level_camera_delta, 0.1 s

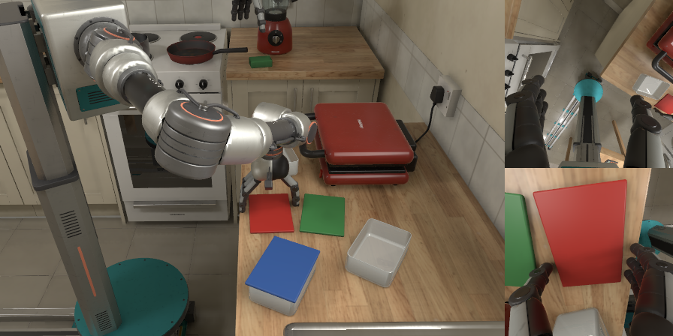R 36 703 855, 0 100 0, -100 0 0, 115, tips 0 -67 145, 23 69 146, 0 66 147, -23 65 147. L -10 399 1382, 0 100 0, 47 0 -88, 126, tips 0 76 145, 23 -74 147, 0 -74 147, -23 -74 147. Base. Camera 719, -1 57 82, 100 1 0

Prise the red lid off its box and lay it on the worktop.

R500501500500500499498t500500500i500497500m500499500r500501500 L500500500
